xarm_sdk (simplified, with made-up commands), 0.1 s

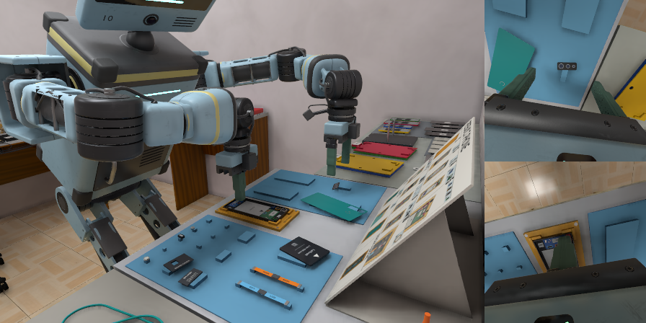R 420 22 777, 1 1 -100, 1 100 1, 0. L 598 230 822, 0 0 -100, 0 100 0, 100. Base. Camera 855 -558 1098, -56 77 -31, 82 58 -5
right.set_servo_cartesian([420.4, 21.5, 776.8, 179.6, 0.3, 179.7])
right.set_gripper_position(0)
left.set_servo_cartesian([597.8, 230.2, 821.6, -179.9, -0.2, 179.9])
left.set_gripper_position(769)
base.move(0.0, 0.0, 0.0)

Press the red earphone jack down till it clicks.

right.set_servo_cartesian([420.3, 20.5, 780.8, 179.7, 0.3, 179.7])
right.set_gripper_position(1)
left.set_servo_cartesian([597.9, 230.4, 821.3, -179.9, -0.1, 179.9])
base.move(0.1, 0.0, 0.0)
